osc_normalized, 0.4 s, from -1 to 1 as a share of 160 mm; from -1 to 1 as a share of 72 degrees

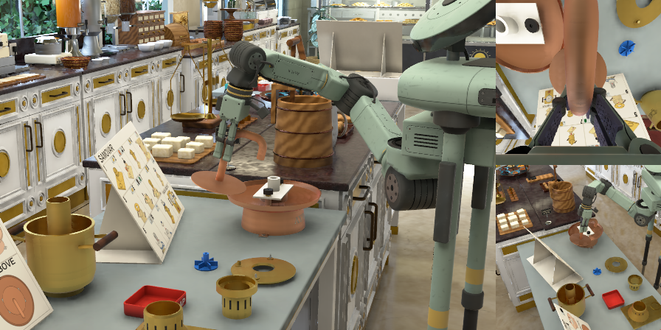R 679 119 238, 23 6 -97, -26 96 -1, 19. Base. Camera -338 1616 668, 52 -82 -25, -84 -54 0

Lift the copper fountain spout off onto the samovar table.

[0.046, 0.232, -0.539, 0.011, -0.035, -0.002, 0.99, 0.000, 0.000, 0.000]
